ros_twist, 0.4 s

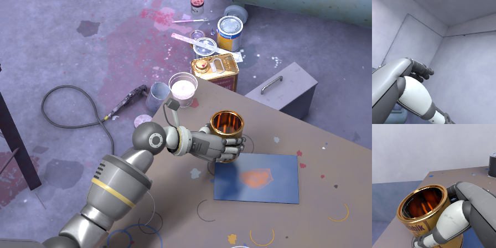R 681 -432 109, 79 -12 -60, -9 -99 7, 68, tips 14 0 105, 17 82 106, 3 80 105, -11 78 102, -23 79 90. L 518 -112 657, 25 -95 -16, -92 -19 -35, 81, tips 13 10 103, 18 -89 104, 3 -89 105, -11 -90 102, -24 -88 86. Camera -14 -712 1323, 47 26 -84, 47 -88 -1

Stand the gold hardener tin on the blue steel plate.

right_twist: {linear: {x: -0.026, y: -0.162, z: -0.034}, angular: {x: 0.07, y: -0.36, z: -0.39}}
right_gripper: {position: 0.054}
right_thumb: {thumb_x: 0.000, thumb_y: 0.000, thumb_z: 0.000}
right_index: {index_x: 0.000, index_y: 0.000, index_z: 0.000}
right_middle: {middle_x: 0.000, middle_y: 0.000, middle_z: 0.000}
right_ring: {ring_x: 0.000, ring_y: 0.000, ring_z: 0.000}
right_little: {little_x: 0.000, little_y: 0.000, little_z: 0.000}
left_twist: {linear: {x: 0.000, y: 0.000, z: 0.000}, angular: {x: 0.00, y: 0.00, z: 0.00}}
left_gripper: {position: 0.081}
left_thumb: {thumb_x: 0.000, thumb_y: 0.000, thumb_z: 0.000}
left_index: {index_x: 0.000, index_y: 0.000, index_z: 0.000}
left_middle: {middle_x: 0.000, middle_y: 0.000, middle_z: 0.000}
left_ring: {ring_x: 0.000, ring_y: 0.000, ring_z: 0.000}
left_little: {little_x: 0.000, little_y: 0.000, little_z: 0.000}
